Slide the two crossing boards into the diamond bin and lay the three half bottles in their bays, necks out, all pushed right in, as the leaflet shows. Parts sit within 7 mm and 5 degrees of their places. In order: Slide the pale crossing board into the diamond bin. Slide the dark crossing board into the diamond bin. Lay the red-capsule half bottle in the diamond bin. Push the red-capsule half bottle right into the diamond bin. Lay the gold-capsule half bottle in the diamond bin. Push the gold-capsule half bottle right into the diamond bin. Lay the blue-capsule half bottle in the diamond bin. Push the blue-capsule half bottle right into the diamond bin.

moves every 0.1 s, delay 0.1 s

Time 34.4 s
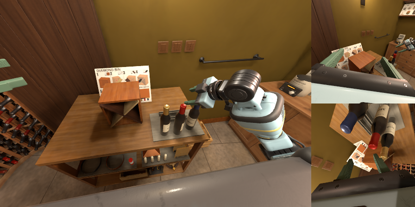C542 R537581341460569560460546421060e609596281 L400536314555512583581518444110e367591224

R510515485480512515500
R508513488484511512500
R505509492489507508500e497510491
R502504496494503504500
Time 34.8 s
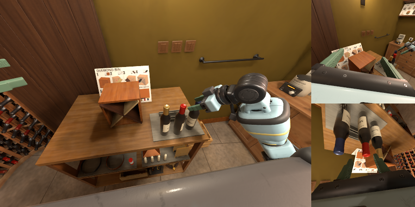C542 R542588334453576545437506423060e610601275 L400536314555512583581518444110e367591224

hold
hold
hold
R493511504
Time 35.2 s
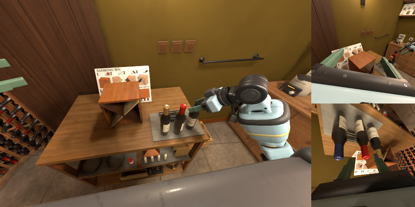C542 R543589333451576542434500424060e609602274 L400536315555512583581518444110e367591224

R486522508
R483526510
R483525511
R485523511
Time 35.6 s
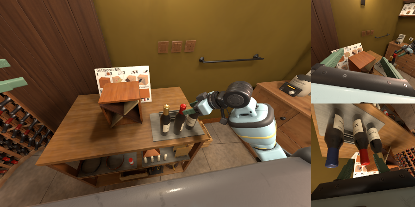C542 R537598336451577542435500424060e606605273 L400536315555512583581518444110e367591224

R486521510
R488519510
R490516509
R494510506
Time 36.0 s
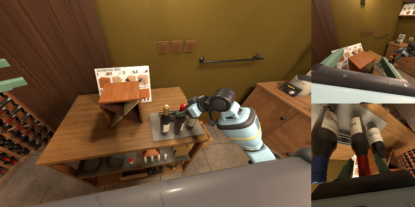C542 R531607341451577542435500424060e602609273 L400536315555512583581518444110e367591224

hold
hold
hold
hold
R500499501500500500460
